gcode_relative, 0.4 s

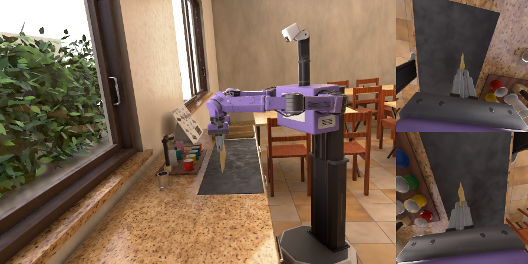R 548 -54 157, 0 0 -100, -89 45 0, 2. L 636 118 158, 0 0 -100, 89 -45 0, 2. Base. Camera 1090 1310 543, -28 -93 -23, -95 30 -10

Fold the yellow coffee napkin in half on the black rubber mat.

T1 G91 G1 X-0.2 Y-0.4 Z0.2 A0.0 B0.0 C0.0 S0.0
T2 G91 G1 X-0.2 Y-1.3 Z0.0 A0.0 B0.0 C0.0 S0.0
